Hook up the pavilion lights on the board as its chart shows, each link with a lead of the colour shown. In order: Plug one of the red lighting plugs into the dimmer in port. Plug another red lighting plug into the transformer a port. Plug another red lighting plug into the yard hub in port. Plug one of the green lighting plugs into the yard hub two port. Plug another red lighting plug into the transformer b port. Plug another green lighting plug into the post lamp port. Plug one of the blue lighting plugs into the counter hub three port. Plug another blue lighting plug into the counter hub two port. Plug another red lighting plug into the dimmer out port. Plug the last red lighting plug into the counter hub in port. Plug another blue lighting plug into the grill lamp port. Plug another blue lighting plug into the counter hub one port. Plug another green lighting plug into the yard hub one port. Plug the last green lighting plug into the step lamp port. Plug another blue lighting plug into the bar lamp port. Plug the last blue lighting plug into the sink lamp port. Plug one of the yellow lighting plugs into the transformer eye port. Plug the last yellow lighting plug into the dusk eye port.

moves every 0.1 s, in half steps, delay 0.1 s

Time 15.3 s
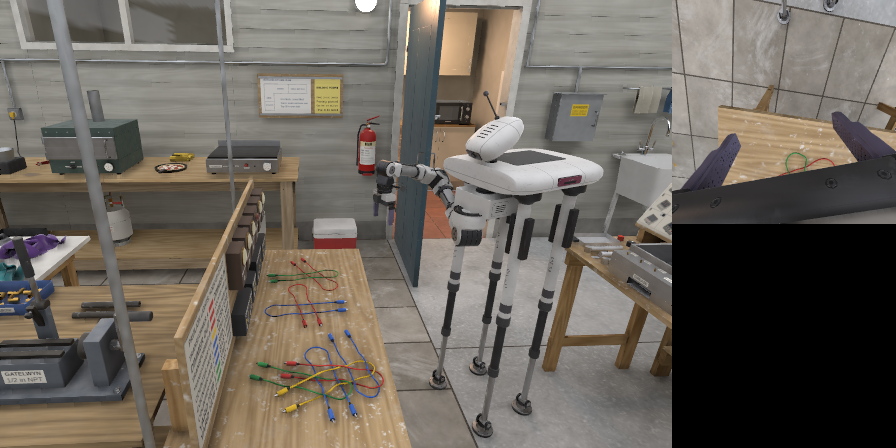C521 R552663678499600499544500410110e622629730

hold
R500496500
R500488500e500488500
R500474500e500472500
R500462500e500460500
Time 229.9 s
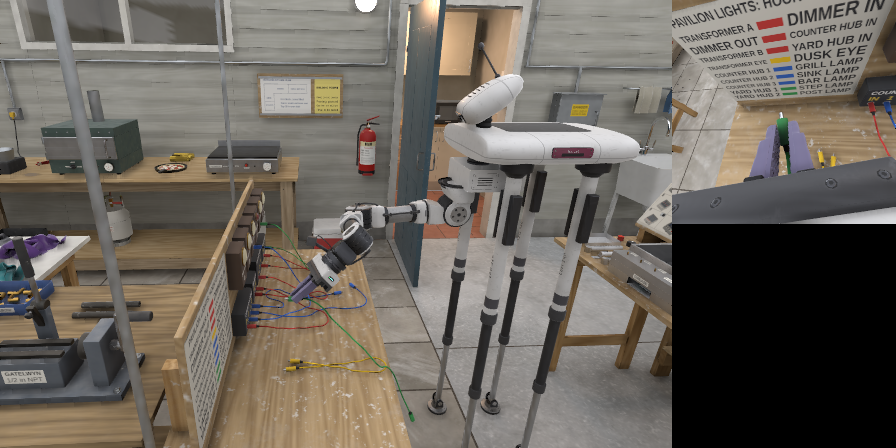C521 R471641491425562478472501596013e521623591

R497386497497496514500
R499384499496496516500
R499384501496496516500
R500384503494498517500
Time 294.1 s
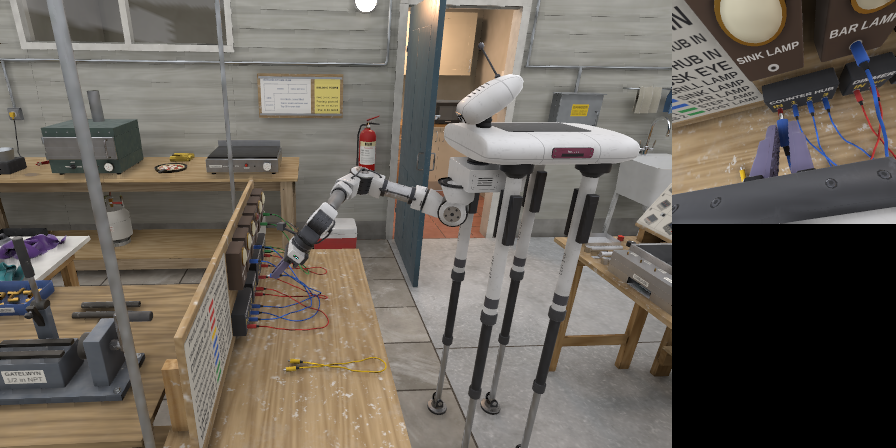C521 R446660546436577497495500600013e522605628

R439506499
R467506501
hold
hold
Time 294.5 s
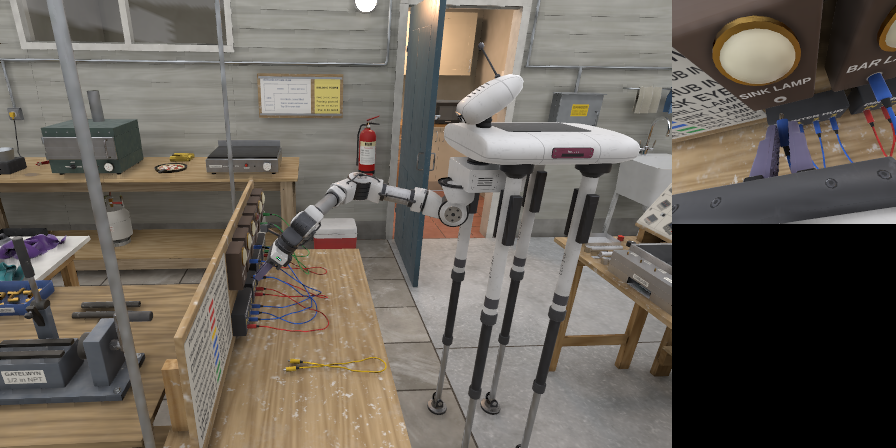C521 R438661545436577496494500600013e521608624

hold
hold
R490500501
R480500503
R477502500
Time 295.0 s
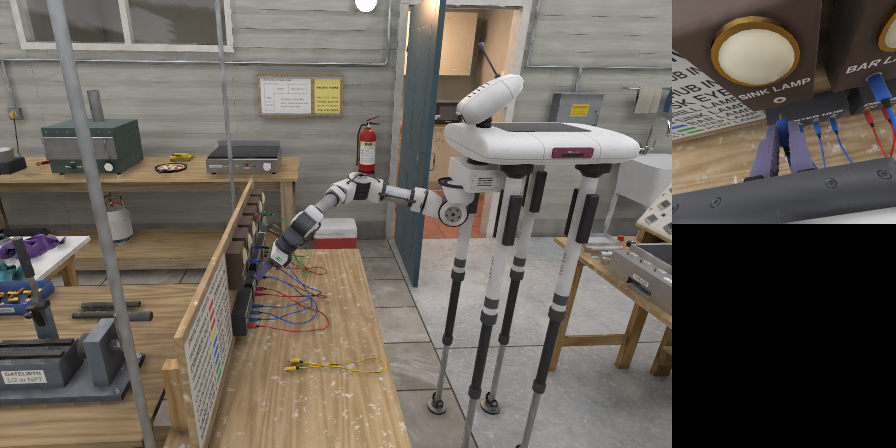C521 R436661546436577497495500600013e521608623

R479502499
R479502499
R479500499
R477500500
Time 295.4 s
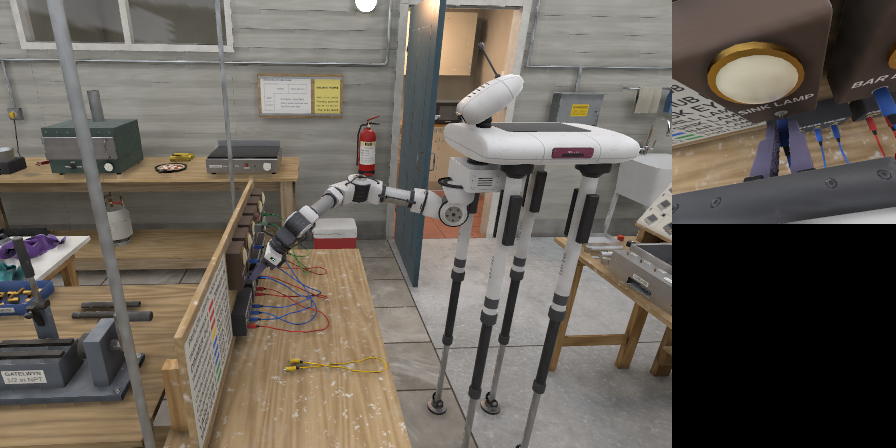C521 R432661545436577497495500600013e520609621

R475502500
R477502500
hold
hold
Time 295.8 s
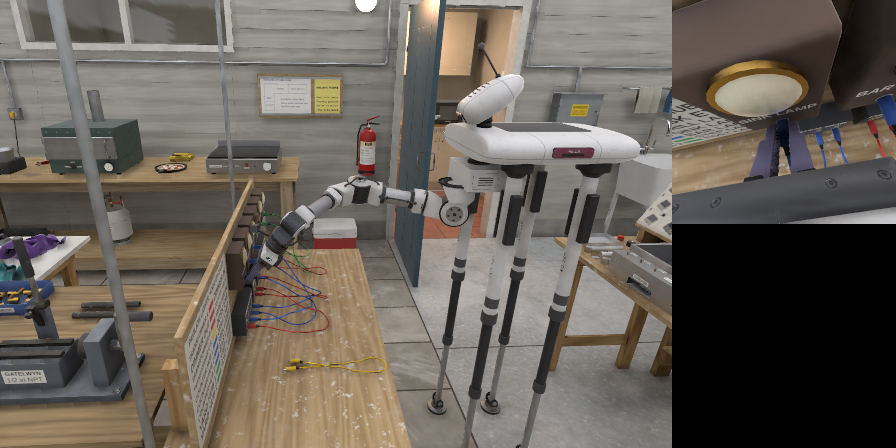C521 R431661545437578497495500600013e520610619

hold
R494500500
R501498501
R503498500
hold
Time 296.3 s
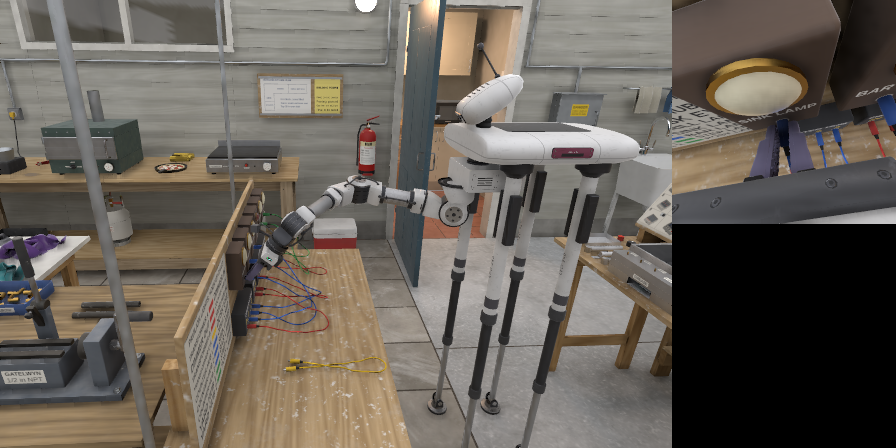C521 R431662545436577496494500600013e520610620

hold
R500500500500500500520
R497500500
hold
R501498499
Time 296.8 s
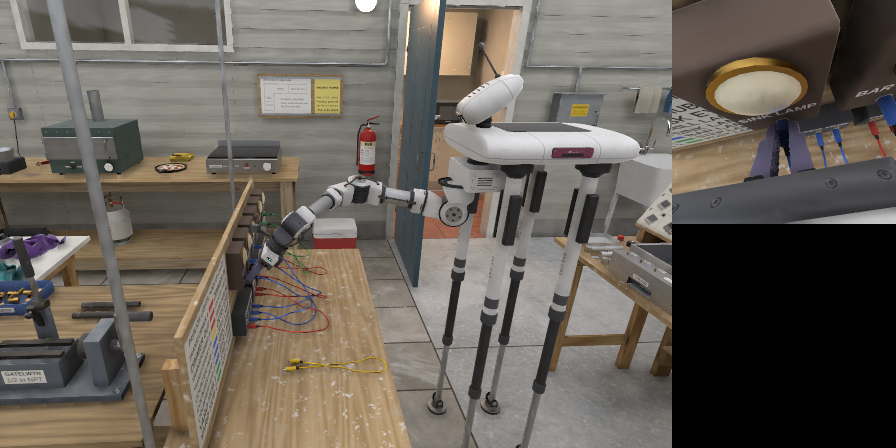C521 R430661545436577496494500600021e520610620

R518480499
R542462497
R574464489
R600482479
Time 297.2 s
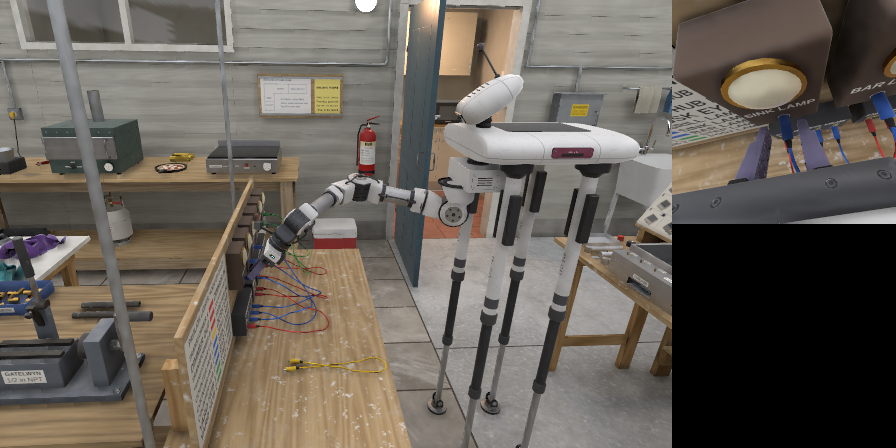C521 R436657545436577496495500600033e522605624

R612498473e511466517
R612506470501502499500
R605526469501504499500
R598548464500508497500
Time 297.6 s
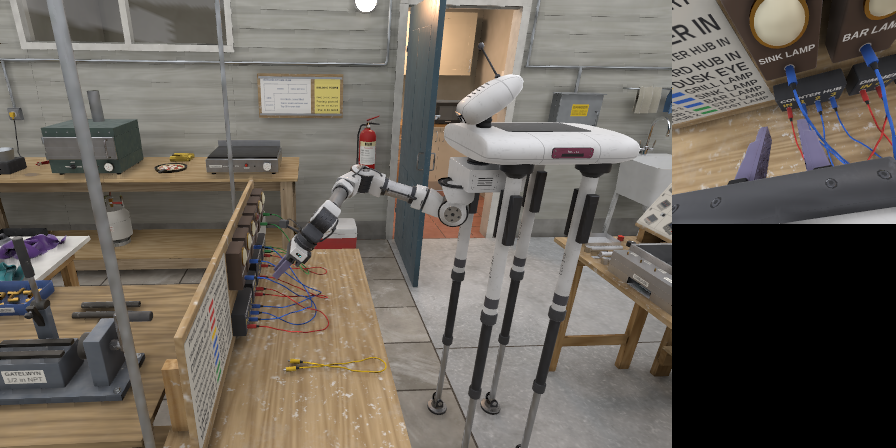C521 R458656539435576497495500600033e523600625

R588568463500510497500
R576576460501510499500
R556584455501512499500
R532594448501514499500
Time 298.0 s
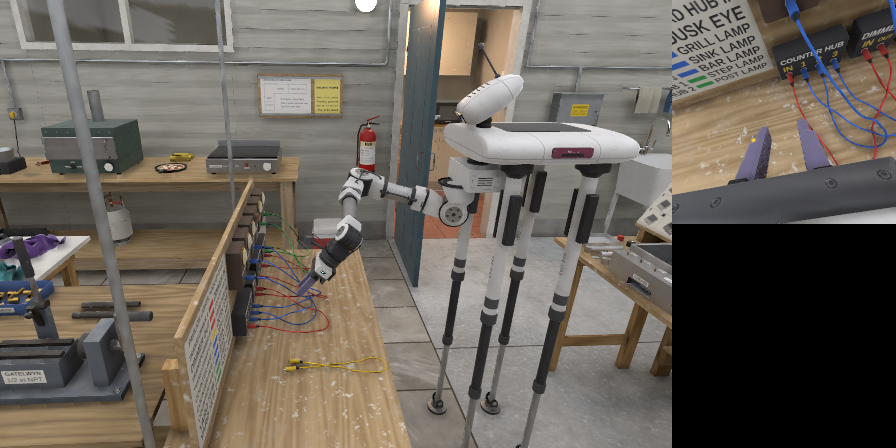C521 R475669531436576501502500600033e521606616

R514600443500514500500
R508600443499512499500
R507598445499514499500
R506592446500514500500
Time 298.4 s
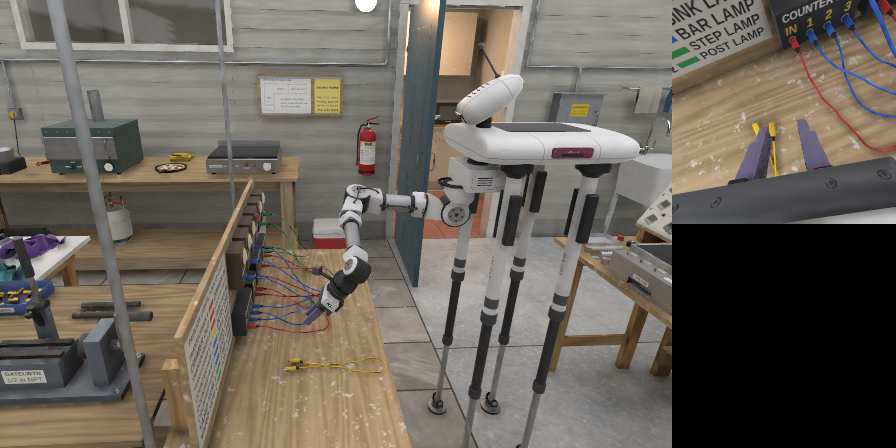C521 R479690520437577507512500599033e519620599

R506578455500510500500
R504558465500506500500
R501530482500504500500
R501510493
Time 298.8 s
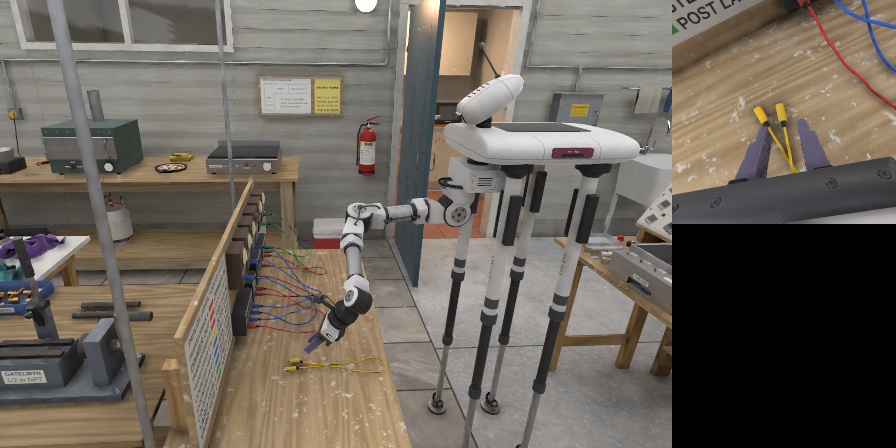C521 R480704511437577512519500598033e521629588

R500500500
hold
R496502501500498500496
R484510504500494500500
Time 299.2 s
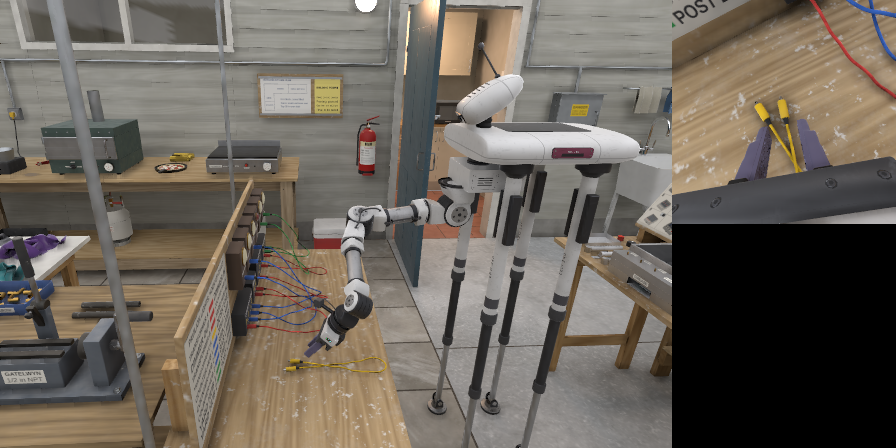C521 R480705511437577512519500598033e521629588

R469522509499488501500
R456534510499482501500
R452542511500480500500
R463542509500486500500
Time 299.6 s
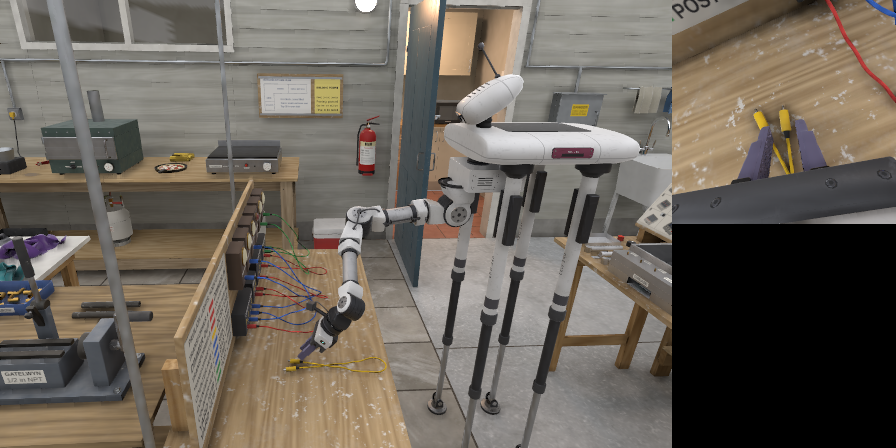C521 R472711513436577505508500600029e521632592

R479536504
R493526501
R497516500500498500500
R500508500
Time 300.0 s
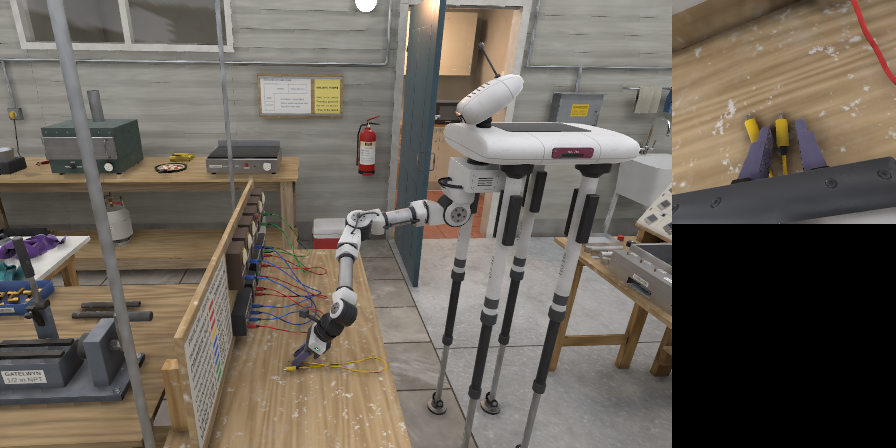C521 R469717514436577504505500600029e521635592

hold
hold
R500504500499500499472
hold
hold
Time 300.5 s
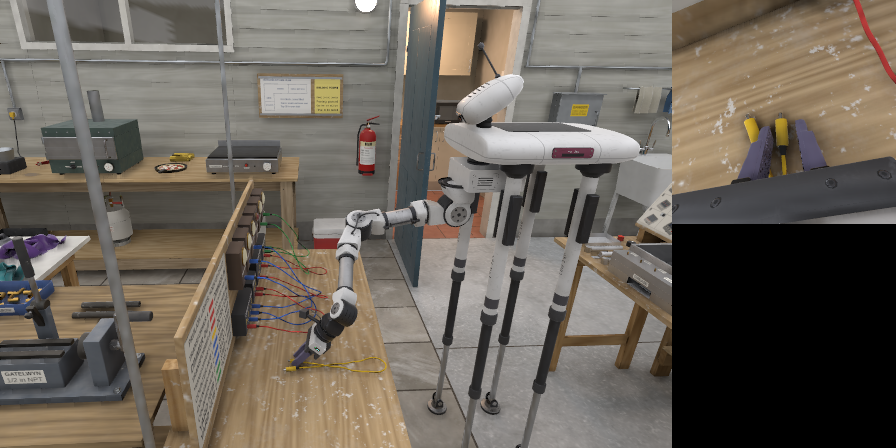C521 R469717514436577503505500600027e521635592

hold
hold
hold
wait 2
R501474499
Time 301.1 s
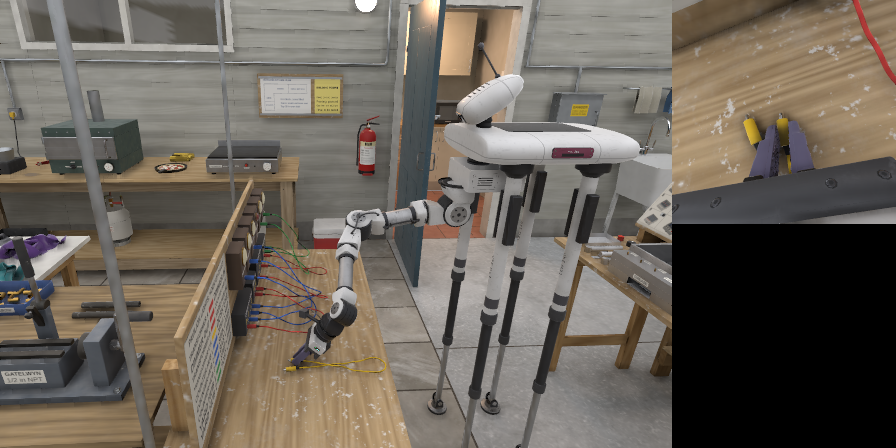C521 R469717514436577503505500600013e521635592

R504442499e494460508
R513410499e494440517
R527396499e494436517
R533390499e497436517
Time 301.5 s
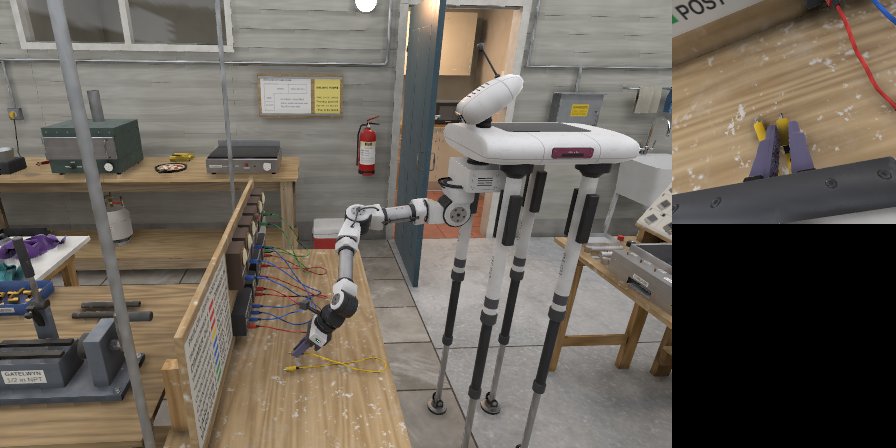C521 R471704514436577502504500600013e520624595

R533392499e501434516
R534388497500498500500e503436514
R534388497e506436514
R533388499
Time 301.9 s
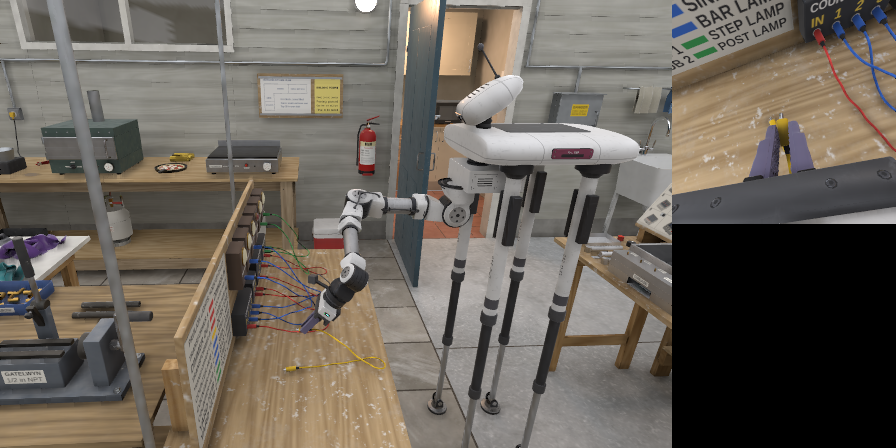C521 R478681513436577502503501600013e520611599

R533392499
R534390500503498500500
R533390501
R531388503
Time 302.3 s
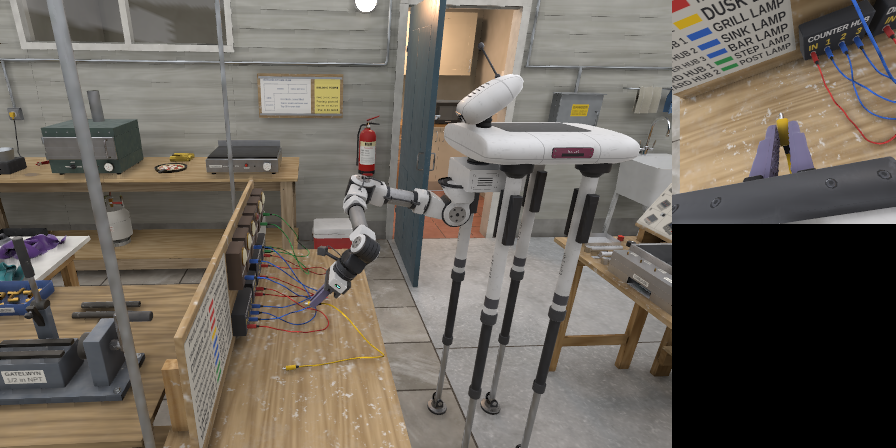C521 R485658513436577502502500600013e523599601

R530390504500500500500
R528390506e510470510
R527390507e509478508
R524390510500498500500
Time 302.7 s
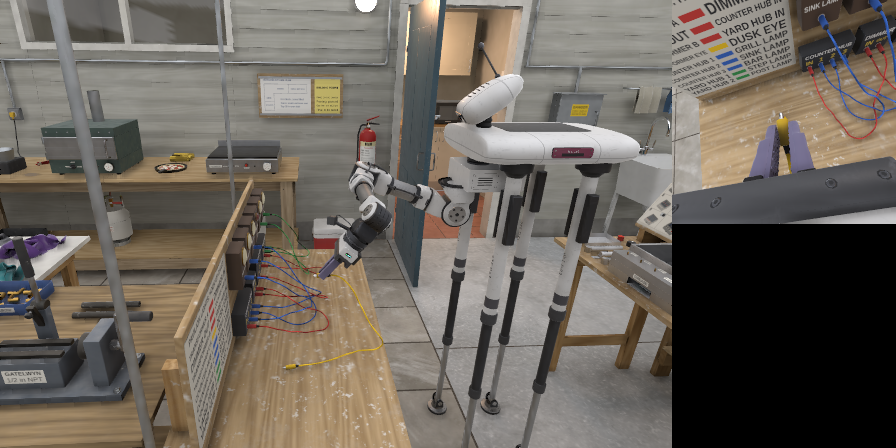C521 R491635514436577501502500600013e525591603

R524388513
R524388521
R523392528
R518400544
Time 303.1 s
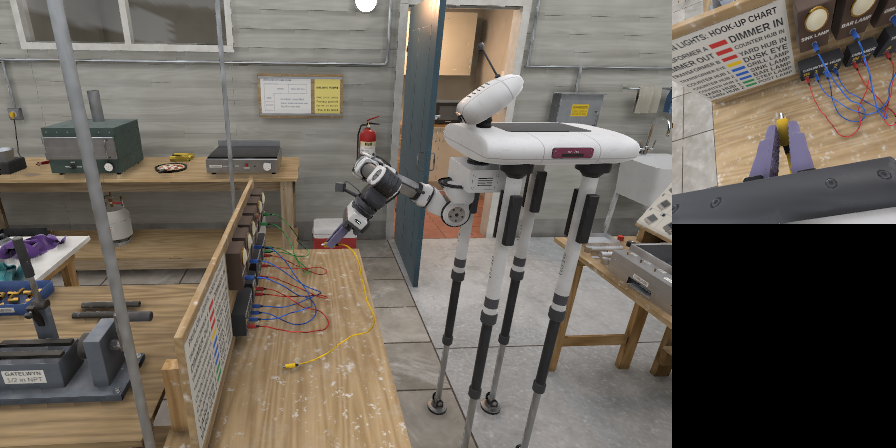C521 R496612517436577501501500600013e530581606

R514406559500498500500
R510422578
R503438593e514486579
R497462605e512502590
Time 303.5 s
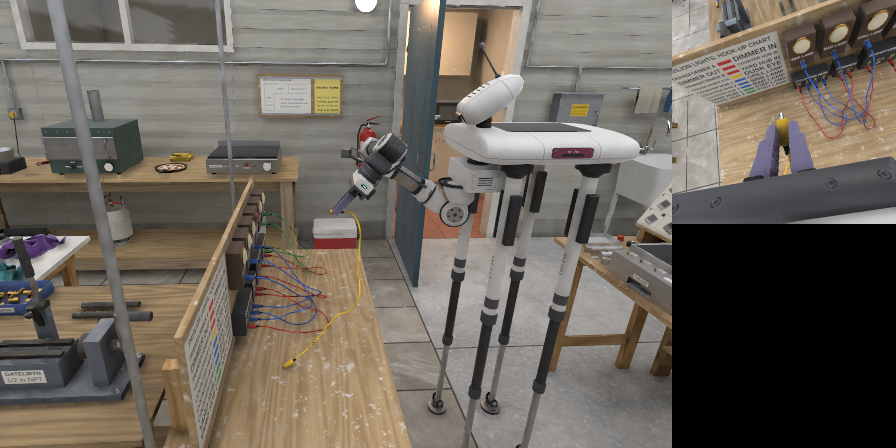C521 R499594531436577500500501600013e534575619

R493480612
R490498615
R488508615501498501500
R488522612
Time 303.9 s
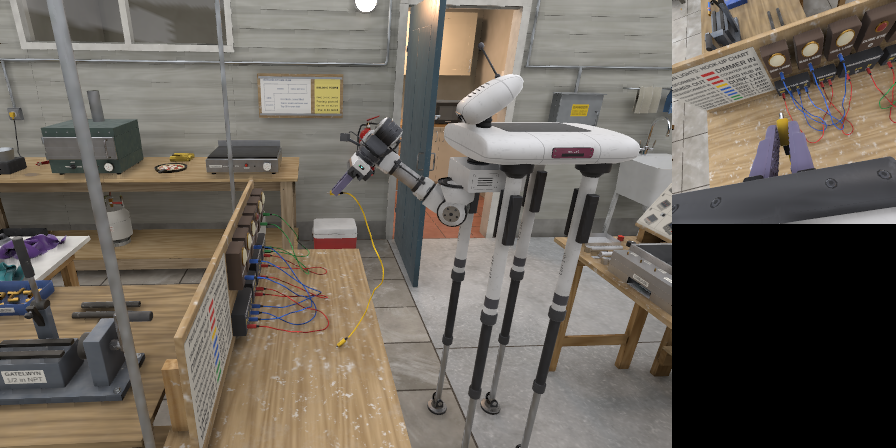C521 R497590554436577500500501600013e537579640

R487528603e531534596
R492520565e524520561
R497508525
hold
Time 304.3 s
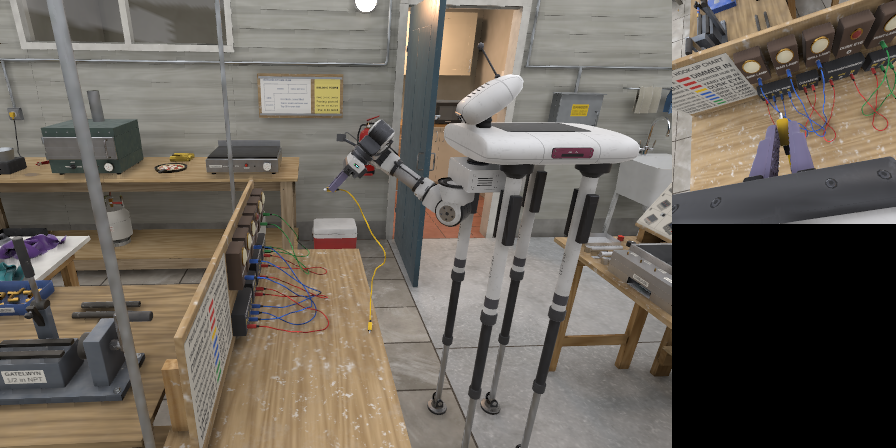C521 R495594571435576499499501600013e541584654

hold
hold
hold
R494520540
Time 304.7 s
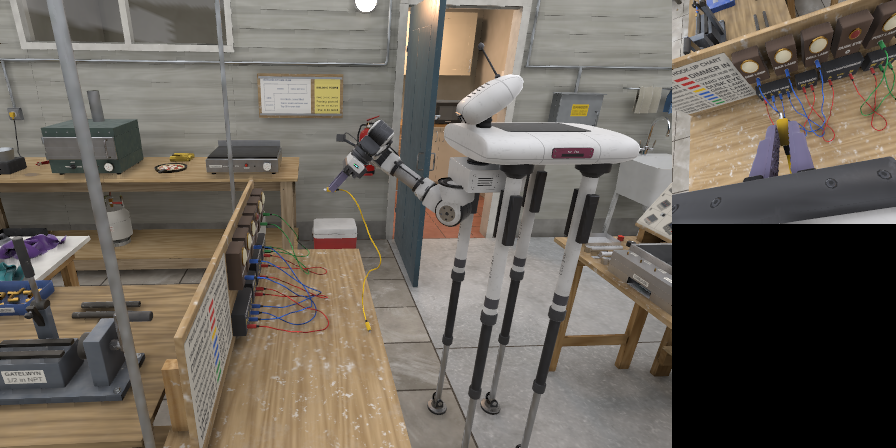C521 R495595571436576499499500600013e541583654

R487540581
R483554605
R485558600500498500500
R486564593
